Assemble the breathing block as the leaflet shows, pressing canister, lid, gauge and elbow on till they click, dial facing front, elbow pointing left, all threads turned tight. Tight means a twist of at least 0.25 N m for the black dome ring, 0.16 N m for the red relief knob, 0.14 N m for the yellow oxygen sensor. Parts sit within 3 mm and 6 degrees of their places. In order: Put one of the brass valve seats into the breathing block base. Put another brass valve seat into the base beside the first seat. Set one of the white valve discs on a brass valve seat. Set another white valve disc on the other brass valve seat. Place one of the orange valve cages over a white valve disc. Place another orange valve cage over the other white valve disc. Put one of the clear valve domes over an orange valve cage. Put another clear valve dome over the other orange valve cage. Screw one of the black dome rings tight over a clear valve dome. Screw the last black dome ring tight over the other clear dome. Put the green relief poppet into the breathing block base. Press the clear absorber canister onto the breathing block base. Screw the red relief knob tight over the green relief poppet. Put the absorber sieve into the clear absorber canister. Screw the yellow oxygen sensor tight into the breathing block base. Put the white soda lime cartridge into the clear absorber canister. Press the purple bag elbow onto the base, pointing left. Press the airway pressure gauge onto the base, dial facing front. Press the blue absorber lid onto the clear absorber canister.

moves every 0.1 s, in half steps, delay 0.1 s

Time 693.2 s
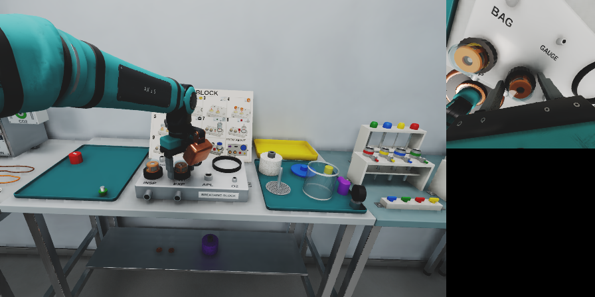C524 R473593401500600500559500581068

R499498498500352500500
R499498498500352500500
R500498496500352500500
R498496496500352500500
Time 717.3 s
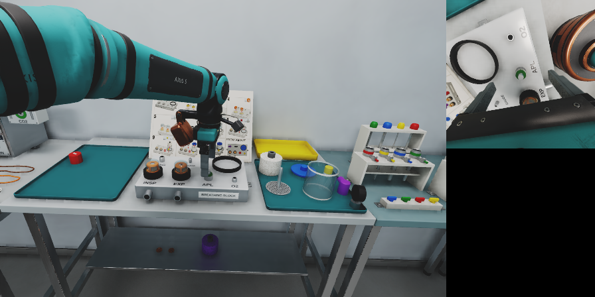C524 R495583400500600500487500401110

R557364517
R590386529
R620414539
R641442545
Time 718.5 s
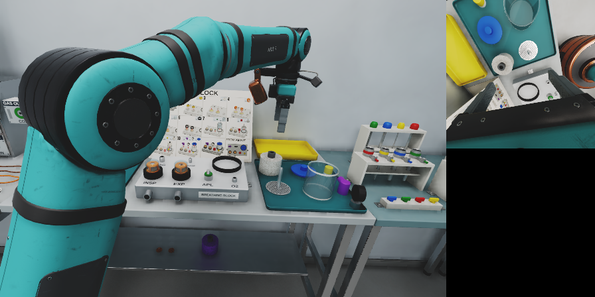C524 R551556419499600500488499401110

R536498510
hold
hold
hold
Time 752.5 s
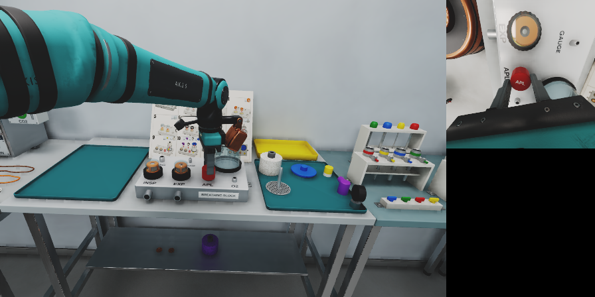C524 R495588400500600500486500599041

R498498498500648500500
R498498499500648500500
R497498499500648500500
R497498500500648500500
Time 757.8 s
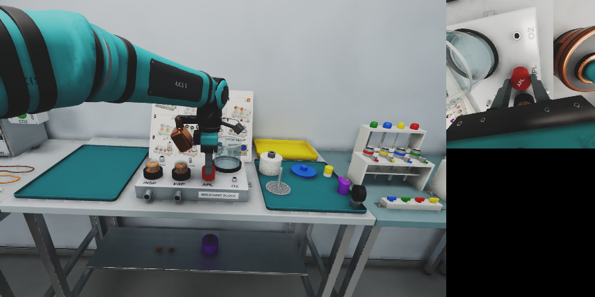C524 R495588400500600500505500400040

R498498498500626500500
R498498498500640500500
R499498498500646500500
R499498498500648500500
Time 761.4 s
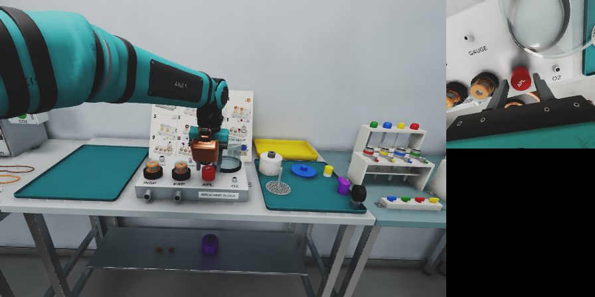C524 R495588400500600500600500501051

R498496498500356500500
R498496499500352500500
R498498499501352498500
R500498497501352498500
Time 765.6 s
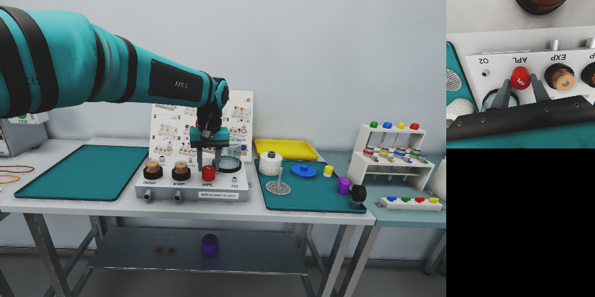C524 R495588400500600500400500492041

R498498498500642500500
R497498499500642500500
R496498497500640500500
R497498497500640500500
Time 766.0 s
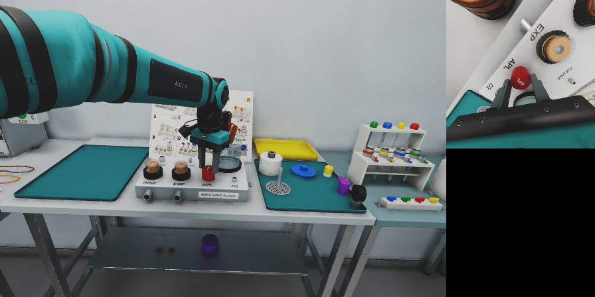C524 R495588400500600500424500565041

R497498498500640500500
R496498498500642500500
R497498497500642500500
R498498498500642500500
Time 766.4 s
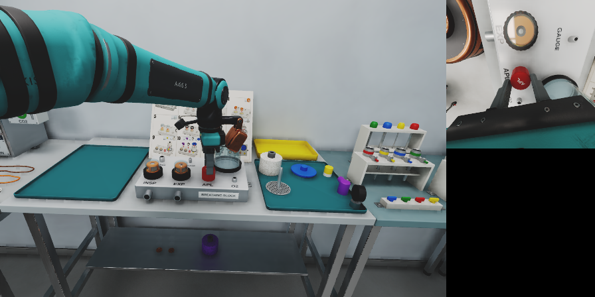C524 R495588400500600500492500600041

R498498498500642502500
R497498499501642502500
R497498499501642502500
R497498500500640500500
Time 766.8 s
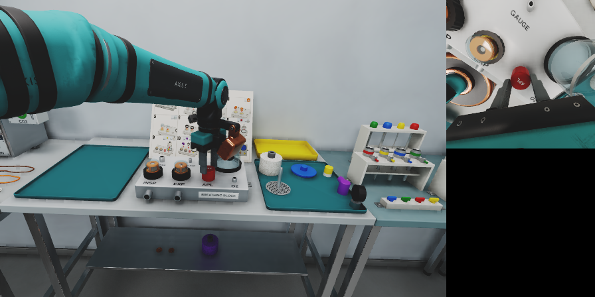C524 R495588400500600500566500575041

R498498499500634500500
R498498499500598500500
R499498498502558501500
hold
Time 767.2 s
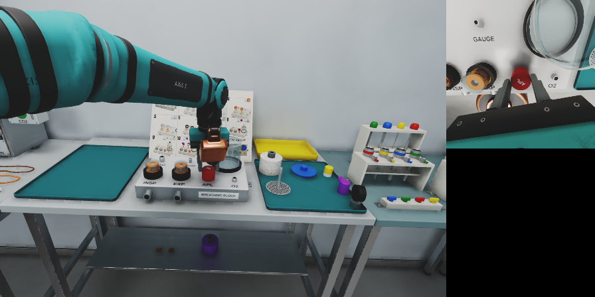C524 R495588400500600500599500513041

hold
hold
hold
R498498498500504500511
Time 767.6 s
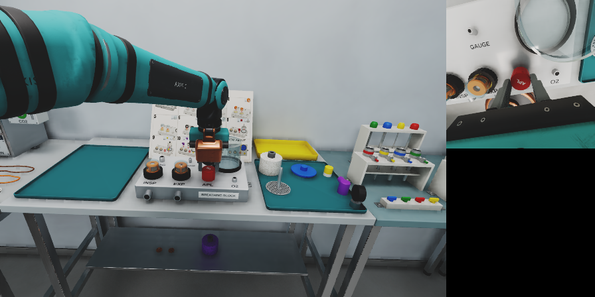C524 R495588400500600500600500505040

hold
hold
hold
R502482498500498500500
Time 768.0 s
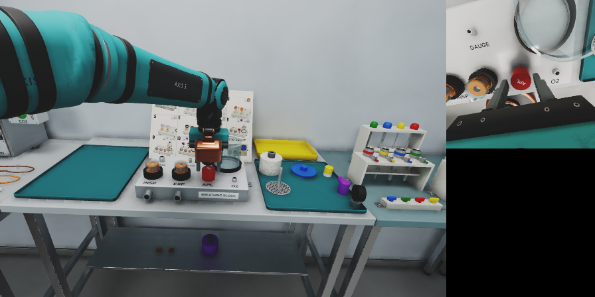C524 R495588400500600500600500503051

R508454498500490500500
R526428501500470500500
R556412505500438500500
R584420509500408500500
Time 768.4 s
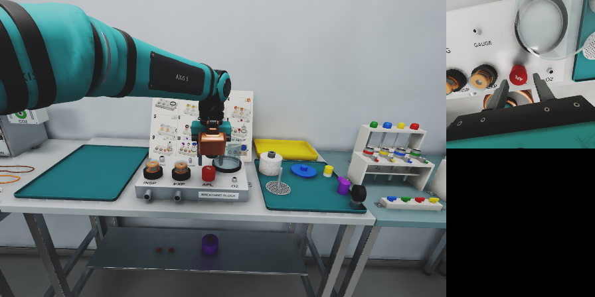C524 R497581400500600500599500512051

R604438512500388500500
R613460513500378500500
R617478512501372498500
R618490513501370498500
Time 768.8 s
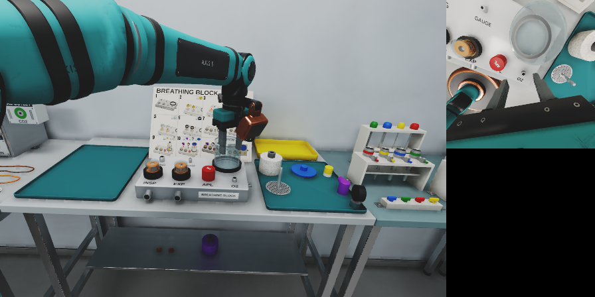C524 R513572403499600500575501567051

R617496511500370497500
R617500513499372498500
R617504513499372498500
R615516512500372500500
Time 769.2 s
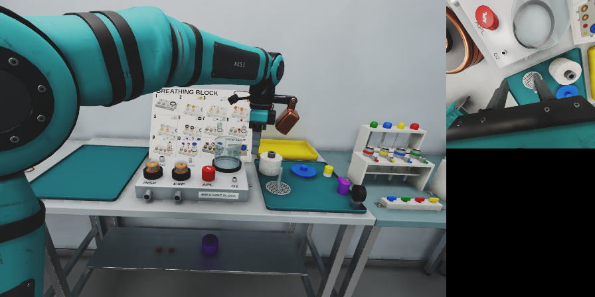C524 R532572405500600500512500599051

R608534511502380500500
R594550508502396498500
R565558507501426498500
R539554502501456498500
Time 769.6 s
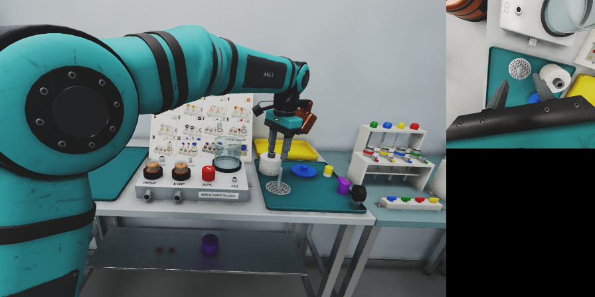C524 R549578407500600500450500586051

R516534501
R506516499501492498500
R501504498
hold
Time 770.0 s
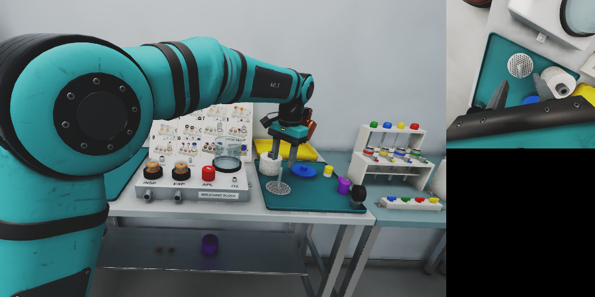C524 R553584408500600500438500579051

R498498496500500500500
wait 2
R498514499500500500477
R498532499
R498544499
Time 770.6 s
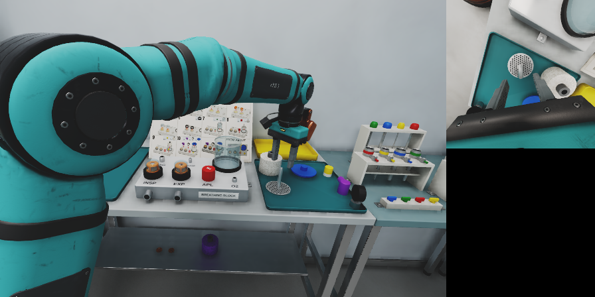C524 R553584408500600500438500579045

R500544497
R498530496
R498516496
hold
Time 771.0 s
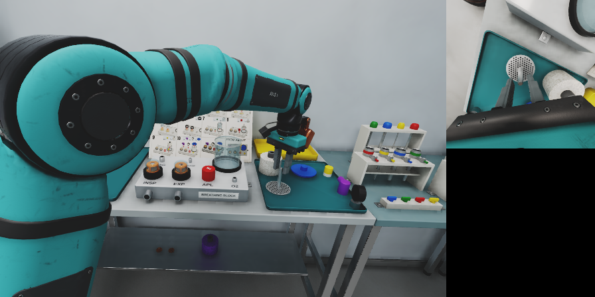C524 R553591408500600500438500579028

hold
hold
R498496499500500500481
hold
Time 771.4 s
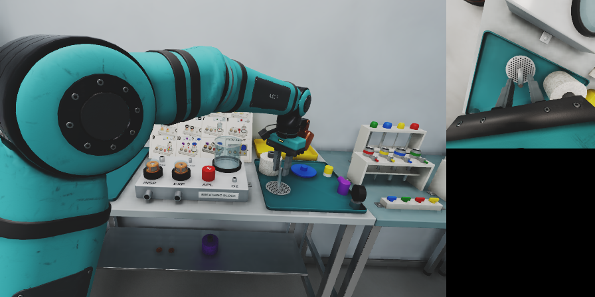C524 R553592407500600500438500579028

hold
hold
R500492497
R500462497500500500497
R500426497
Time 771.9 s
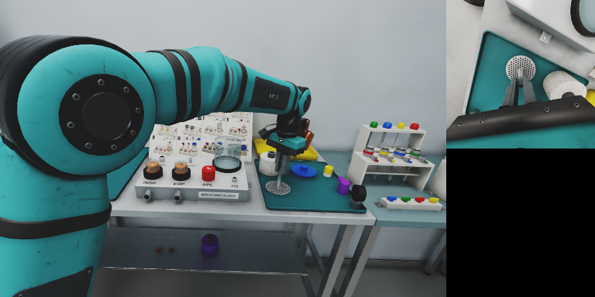C524 R553592408500600500438500579011

R498382499500498500500
R493352499500492500500
R478342505500466500500
R460348511500436500500
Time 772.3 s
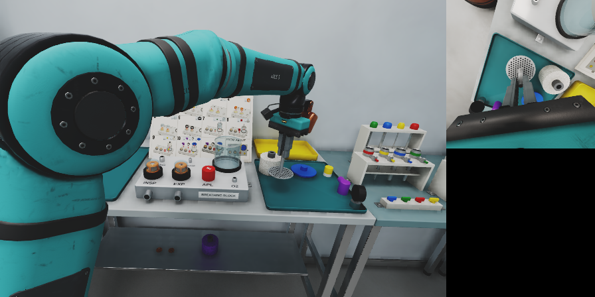C524 R553574408500600500436500577011

R438378520500400500500
R422408525500374500500
R414440527500360500500
R410462529501354502500
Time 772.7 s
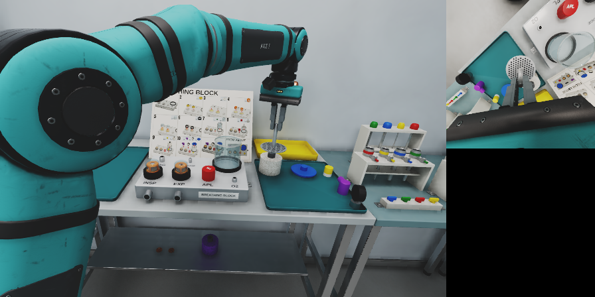C524 R543555411500600500405501533011

R410478529500352502500
R409490531500350502500
R407496530500350500500
R408500529500352500500
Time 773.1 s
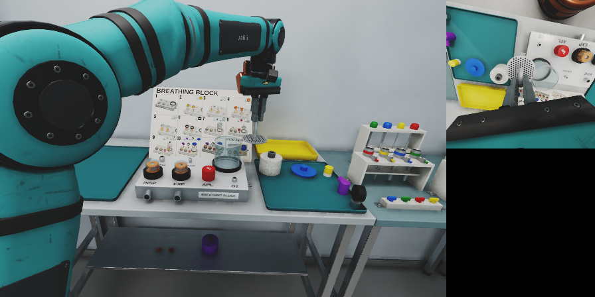C524 R529552416500600500412500452011

R412502527500356500500
R417506527501366501500
R433510521501388502500
R448514516501416502500
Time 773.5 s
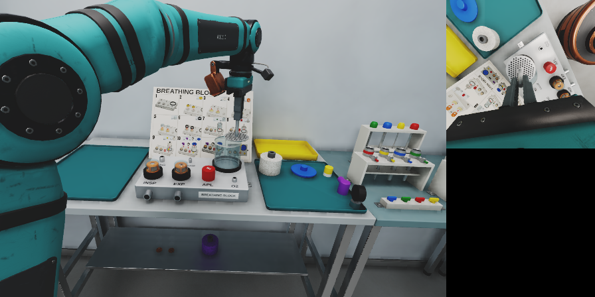C524 R515553421501600500472500404011

R469510509500450500500
R484504504500476500500
hold
hold
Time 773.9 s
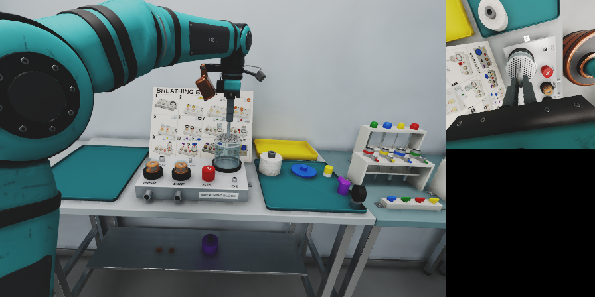C524 R510555423500600500501500400011

hold
R498510496
R500524496500500500500
R500544496
R500558498
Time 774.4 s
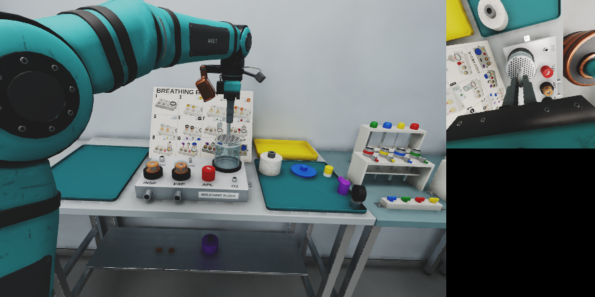C524 R510556423500600500501500400011

R498568498
R498572498
R498570496
R498566496
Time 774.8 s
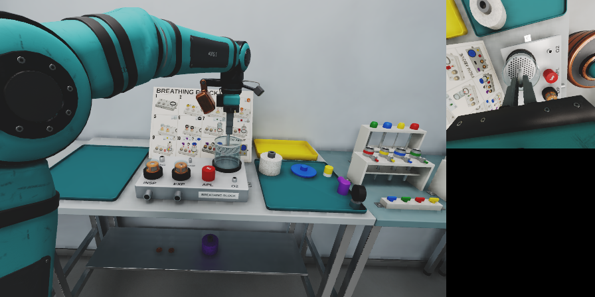C524 R510567423500600500501500400011

R498560496
R498548498
R498530498
R498514498
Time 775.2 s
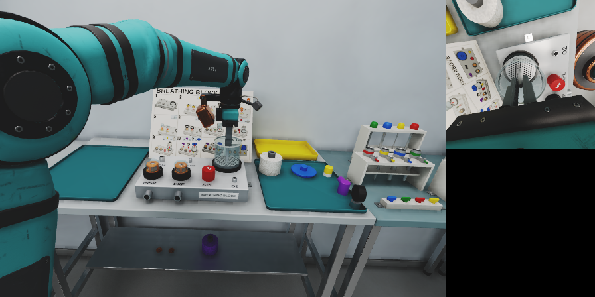C524 R510578423500600500501500400011

hold
hold
R500498498500500500523
hold
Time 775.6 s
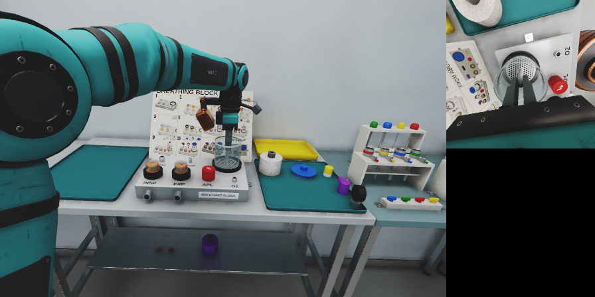C524 R510580423500600500501500400011

hold
hold
R498492498
R498464498
R498432498
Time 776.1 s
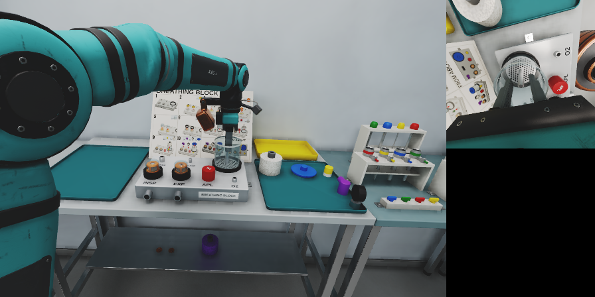C524 R510580423500600500501500400034

R502398498
R512382498
R546392500
R582416505
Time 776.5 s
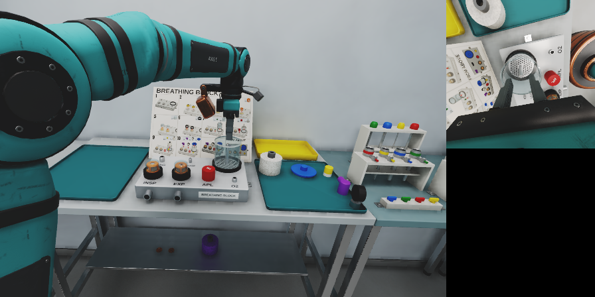C524 R510567423500600500501500400034

R620450509
R646476513
R660490514
R666496514
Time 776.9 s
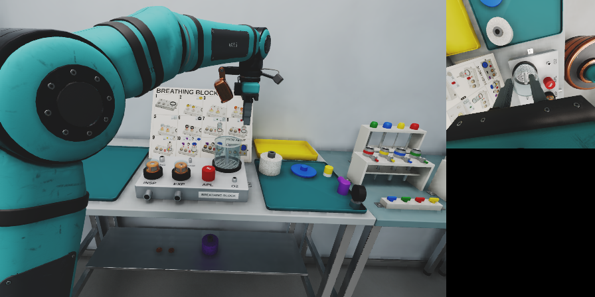C524 R526556425500600500501500400034

R666498514
R666498514
R666500514500498498500
R666498514
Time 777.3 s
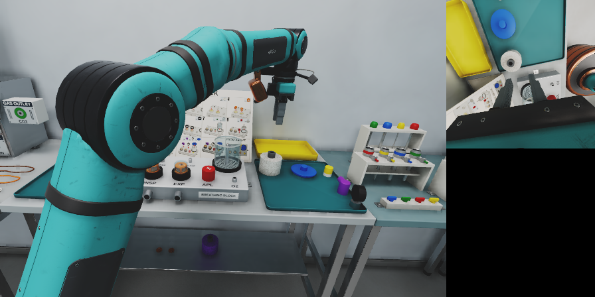C524 R553556428499600500501500400034

R666498514
R662498513
R644500511
R622502510
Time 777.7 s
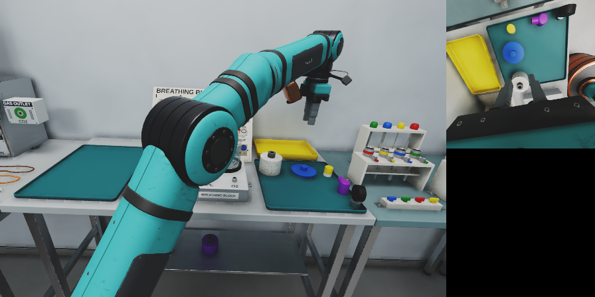C524 R580556430500600500502500400034

R604504508
R588528508
R576560504
R552596503
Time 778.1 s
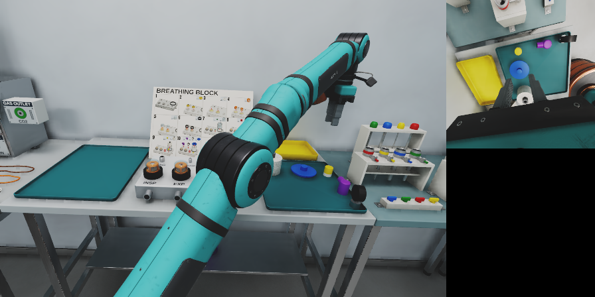C524 R599557432500600500502500400034

R528618499
R510632498
R502638496
R498626498
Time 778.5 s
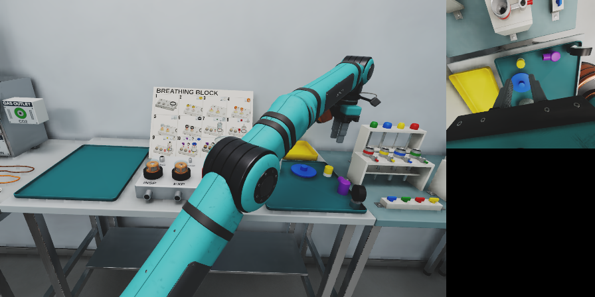C524 R606575433500600500502500400034

R498602496
R496566496
hold
hold
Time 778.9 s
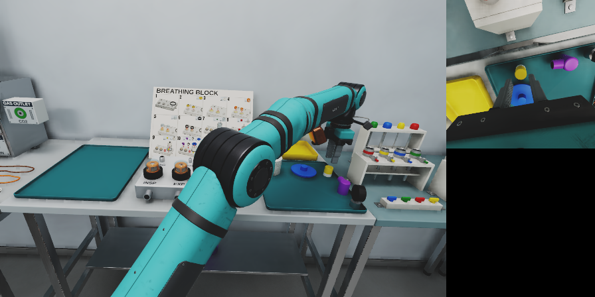C524 R606593433500600500502500400034

hold
hold
R500510498500500500509
R500522498
